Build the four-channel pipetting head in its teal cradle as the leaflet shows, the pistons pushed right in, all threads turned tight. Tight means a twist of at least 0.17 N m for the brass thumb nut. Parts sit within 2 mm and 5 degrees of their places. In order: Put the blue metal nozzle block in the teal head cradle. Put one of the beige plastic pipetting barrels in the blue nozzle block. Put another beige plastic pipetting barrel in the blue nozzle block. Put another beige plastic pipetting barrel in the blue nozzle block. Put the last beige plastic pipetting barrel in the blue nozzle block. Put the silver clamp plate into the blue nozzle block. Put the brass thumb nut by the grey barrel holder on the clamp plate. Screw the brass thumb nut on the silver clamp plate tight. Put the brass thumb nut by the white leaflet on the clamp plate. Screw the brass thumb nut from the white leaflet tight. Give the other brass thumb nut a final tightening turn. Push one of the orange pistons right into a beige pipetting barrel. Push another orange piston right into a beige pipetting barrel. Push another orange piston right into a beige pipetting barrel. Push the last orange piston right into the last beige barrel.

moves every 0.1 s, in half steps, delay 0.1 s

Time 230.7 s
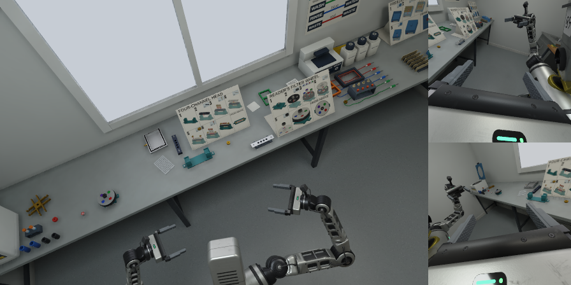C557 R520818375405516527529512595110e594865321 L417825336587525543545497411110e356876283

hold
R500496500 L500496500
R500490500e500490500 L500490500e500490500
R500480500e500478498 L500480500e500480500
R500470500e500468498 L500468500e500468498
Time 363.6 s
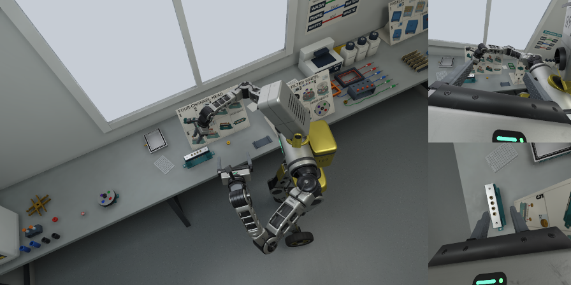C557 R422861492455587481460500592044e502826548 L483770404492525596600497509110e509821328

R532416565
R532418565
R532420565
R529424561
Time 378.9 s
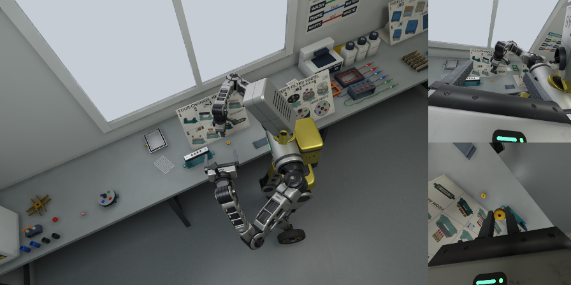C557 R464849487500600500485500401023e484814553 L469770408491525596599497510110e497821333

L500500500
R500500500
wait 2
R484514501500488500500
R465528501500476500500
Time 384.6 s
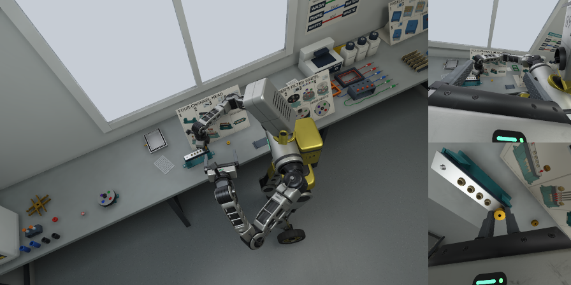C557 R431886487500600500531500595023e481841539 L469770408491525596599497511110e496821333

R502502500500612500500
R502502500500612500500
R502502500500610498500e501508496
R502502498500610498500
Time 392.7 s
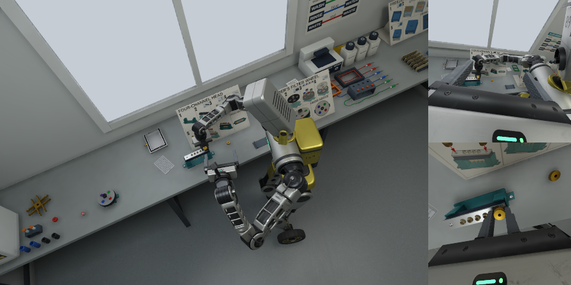C557 R431886487500600500597500523024e481843538 L469770408491525596599497511110e496821333

R500502500500602500500
R500502500500564500500
R500502500500524500510
R500502500500504500508
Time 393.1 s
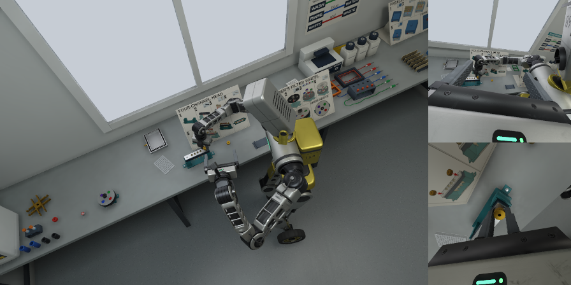C557 R431886487500600500594500467024e483847535 L469770408491525596599497510110e496821333

R500500500
hold
hold
hold
R500498500500454500500
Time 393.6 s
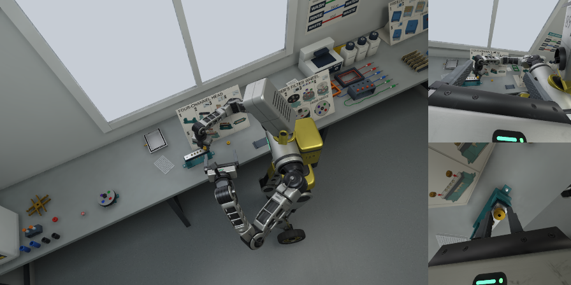C557 R431886487500600500594500465032e483848535 L469770408490525596599497511110e496821333

R500498500500410500500
R500496500500394500500
R500496500500392500500
R500498500498392500500
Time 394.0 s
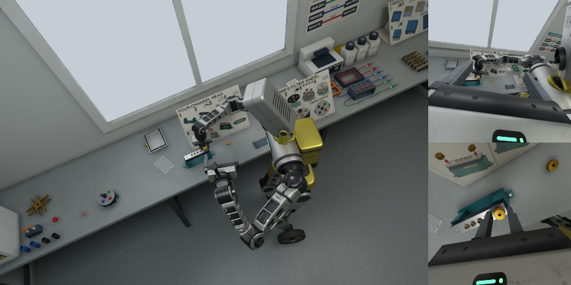C557 R431886487500600500597500526032e482844537 L469770408490525596599497511110e496821333

R500500500500392500500
R500500500500392500500
R500500500500392500500
R500500500500392500500
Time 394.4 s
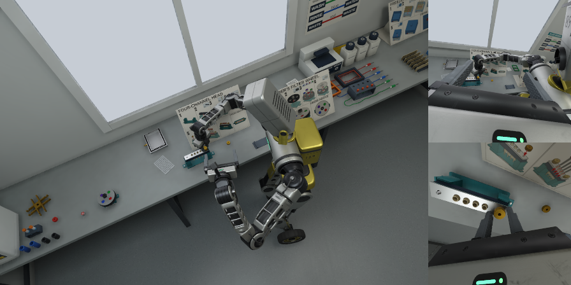C557 R431886487500600500548500588032e481840539 L469770408490525596599497511110e496821333

R500500500500392500500
R500498500500392500500
R500498500500392500500
R500500500500392500500
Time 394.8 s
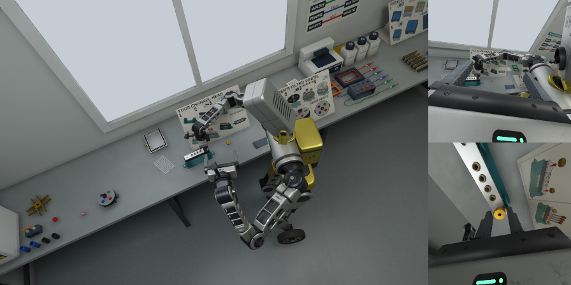C557 R431885487500600500471500596032e480837541 L469770408491525596599497511110e496821333

R500500500500392500500
R500500500500392500500
R500500500500392498500
R500500500500392498500
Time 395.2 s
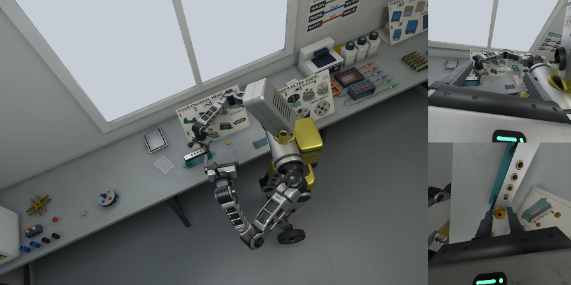C557 R431886487500600500411500545032e479834541 L469770408491525596599497511110e496821333

R500500500500392500500
R500500500498392500500
R500500502500392500500
R500498500500392500500
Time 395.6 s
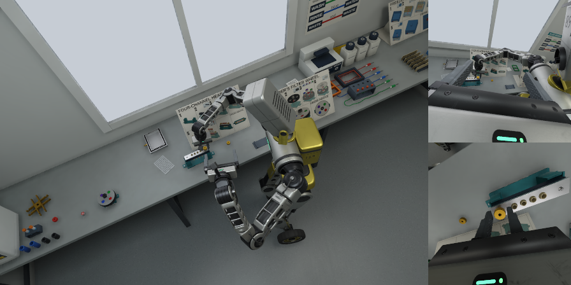C557 R431886487500600500405500468032e478831542 L469770408491525596599497511110e496821333

R500500500500392500500
R500500500500392500500
R500500500500392500500
R500500500500392500500
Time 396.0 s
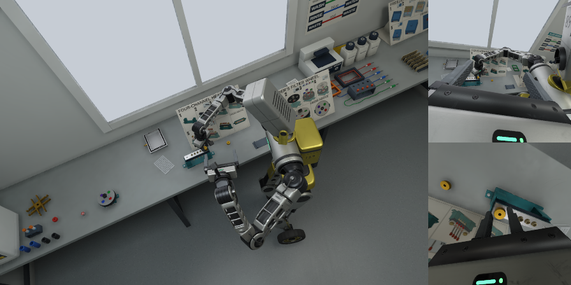C557 R431885487500600500458500409032e478829543 L469770408491525596599497511110e496821333

R500502500500392500500
R500502500500390500500
R500504500500398500500
R500502500500436500500
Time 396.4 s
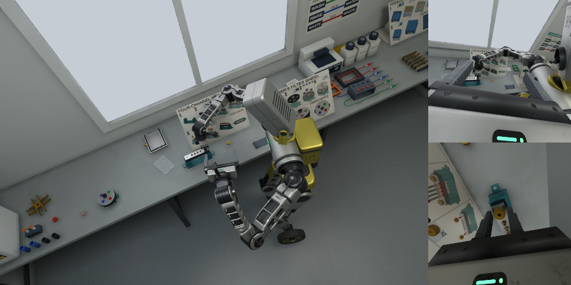C557 R431886487499600500536500407032e477827543 L469770408491525596599497511110e496821333

hold
hold
hold
R500500500500500500468
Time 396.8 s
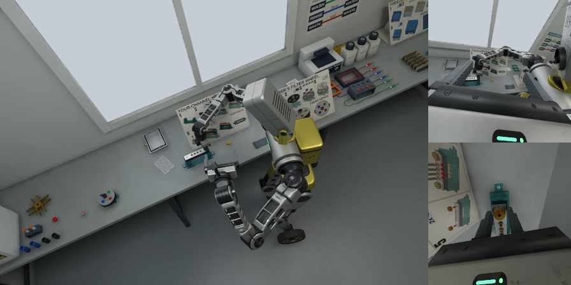C557 R431886487499600500552500415032e477827543 L469770408491525596599497511110e496821333

hold
hold
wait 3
R500500500500544500500
R500500500500590500500
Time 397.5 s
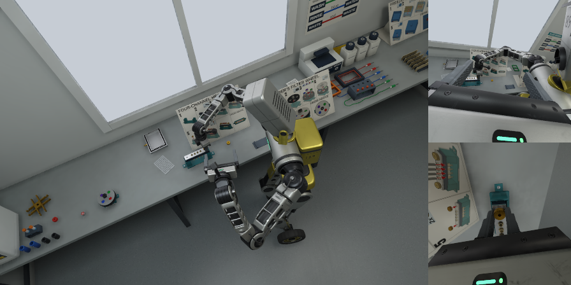C557 R431886487499600500553500415024e477827543 L469770408491525596599497511110e496821333

R500500500500608500500
R500500500500608500500
R500500500500608500500
R500500500500608500500
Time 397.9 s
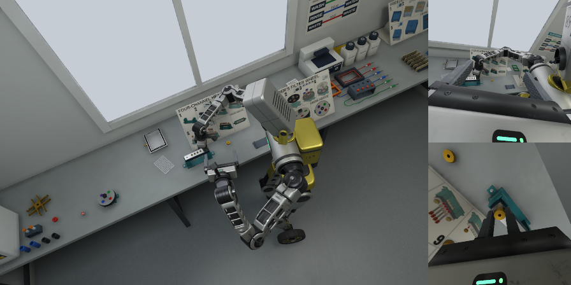C557 R431886487500600500483500401024e478828543 L469770408490525596599497511110e496821333

R500500500500608500500
R500500500500608500500
R500500500500608500500
R500500500500608500500
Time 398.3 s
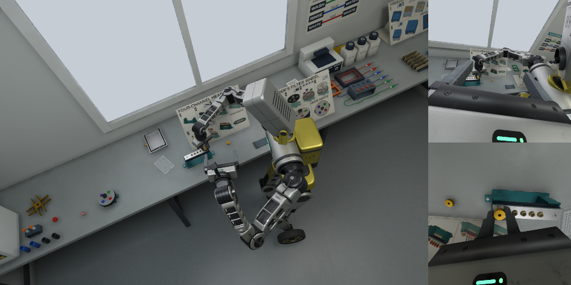C557 R431886487500600500418500443024e478831542 L469770408491525596599497511110e496821333

R500502502500608500500
R500502502500608500500
R500502502500608500500
R500502502500610500500
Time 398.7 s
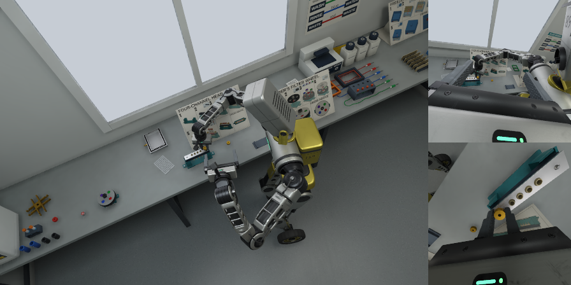C557 R431886487500600500402500520024e478833542 L469770408490525596599497511110e496821333

R500502500500610500500
R502502500500608500500
R502502500500608500500
R502502500500608500500
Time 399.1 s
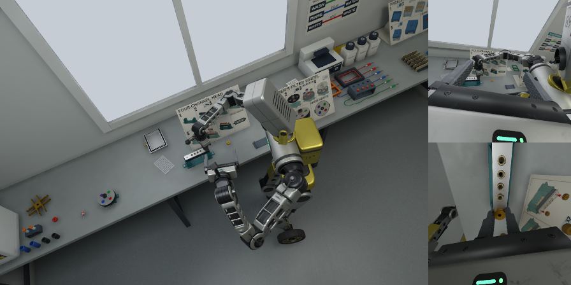C557 R431886487500600500446500584024e479836541 L469770408491525596599497511110e496821333

R502502500500608500500
R502502500500608500500
R502502500500608500500
R502502500500608500500
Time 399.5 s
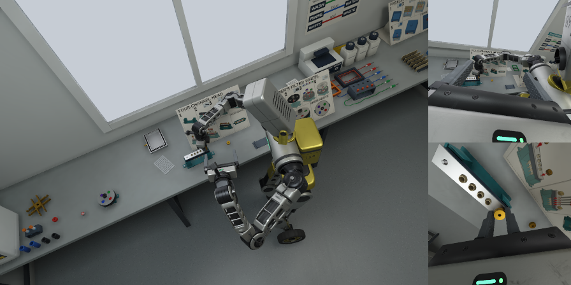C557 R431886487500600500523500597024e480839540 L469770408491525596599497511110e496821333

R502502500500608500500
R502502500500608500500
R502502500500608500500
R502502500500608500500
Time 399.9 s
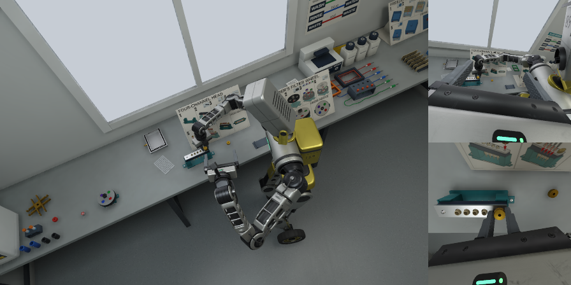C557 R431886487500600500581500559024e481842538 L469770408491525596599497511110e496821333

R500502498500608500500e507526484
R500502498500600500500
R500502500500564500500
R500502500500524500510
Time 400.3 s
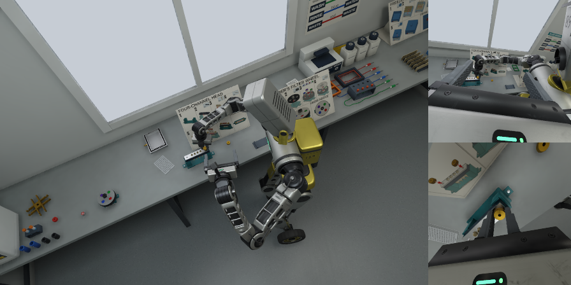C557 R431886487500600500597500475024e483847536 L469770408491525596599497510110e496821333

R500502500500504500507
hold
hold
hold
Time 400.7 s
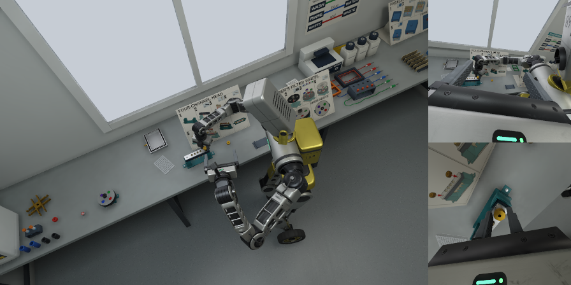C557 R431887487500600500594500465031e483848535 L469770408491525596599497511110e496821333

hold
R500498500500454500500
R500496500500410500500
R500496500500394500500
R500496500500392500500
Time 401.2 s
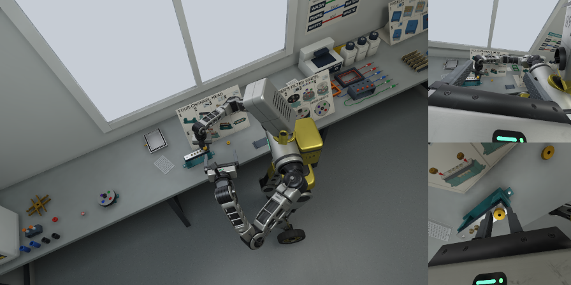C557 R431886487500600500600500507031e482845537 L469770408490525596599497511110e496821333

R500498500500392500500
R500500500500392500500
R500500500500392500500
R500500500500392500500
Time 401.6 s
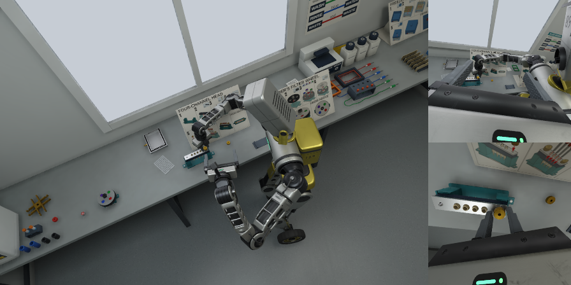C557 R431886487500600500565500576031e481841539 L469770408491525596599497511110e496821333

R500498500498392500500
R500500500500392498500
R500500500500392500500
R500500500500392500500
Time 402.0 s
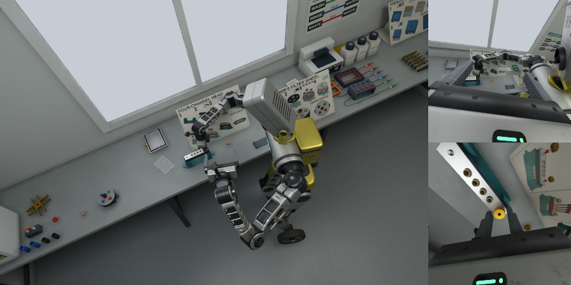C557 R431886487501600500490500600031e480837540 L469770408490525596599497511110e496821333

R500500500500392500500
R498500500500392500500
R500500500500392500500
R500498500498392500500
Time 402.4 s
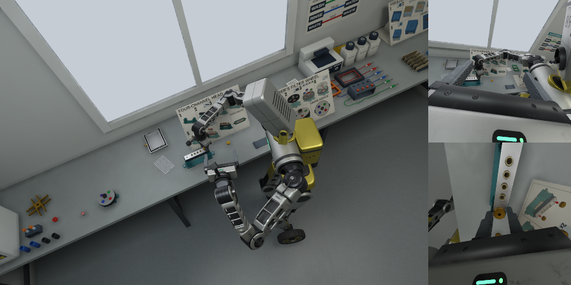C557 R431886487500600501422500562031e479834541 L469770408490525596599497511110e496821333

R500498500498392500500
R500500500500392500500
R500500500500392500500
R500500500500392500500
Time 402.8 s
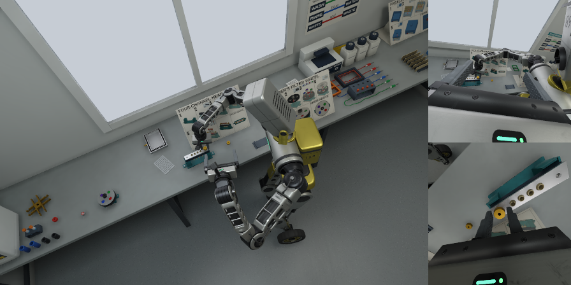C557 R431886487500600500401500487031e478832542 L469770408490525596599497511110e496821333

R498500500500392500500
R500500500500392500500
R500500498500392500500
R500500498500392500500
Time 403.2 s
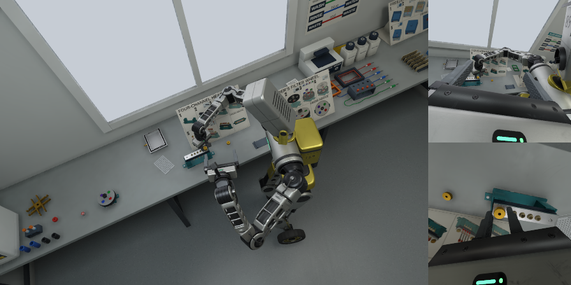C557 R431886487500600500440500420031e478830543 L469770408491525596599497511110e496821333

R500502500500392500500
R500502502500392500500
R500502500500392500500
R500502500500398500500
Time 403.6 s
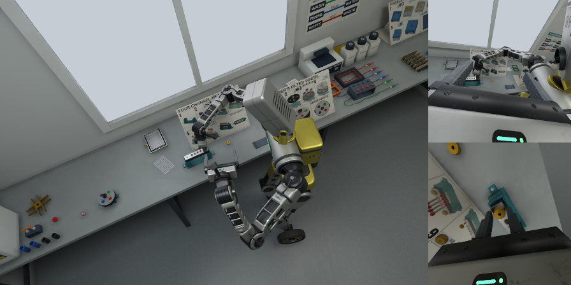C557 R431886487500600500516500401031e477828543 L469770408491525596599497511110e496821333

R500502500500436500500
R500502500500476500500
R500500500
hold
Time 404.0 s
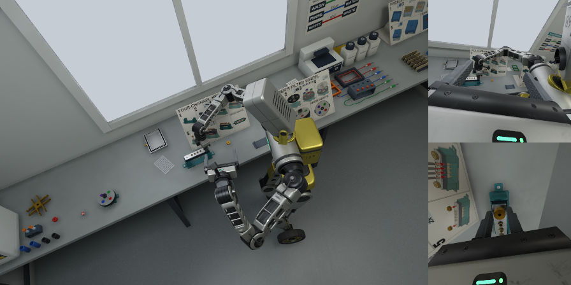C557 R431886487500600500553500415031e477827543 L469770408491525596599497511110e496821333

R500500500500502500469
hold
R500500500
hold
